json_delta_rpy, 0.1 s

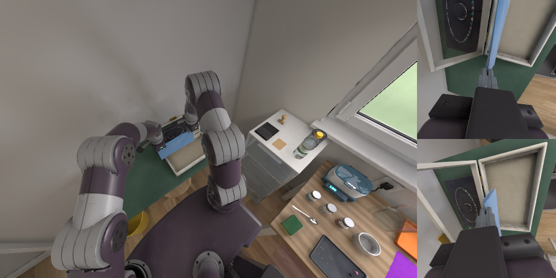R 477 -337 180, 28 -1 -96, -96 8 -28, 2. L 492 -135 180, 27 -2 -96, -96 9 -27, 2. Base. Camera -4 -52 843, 43 -40 -81, -68 -74 0

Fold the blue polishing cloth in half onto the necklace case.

{"right": {"position": {"x": 1.8, "y": -12.5, "z": -2.1}, "rotation": {"roll": 0.0, "pitch": -0.4, "yaw": 0.0}}, "left": {"position": {"x": 1.7, "y": -13.3, "z": -1.7}, "grip": 0.03}}
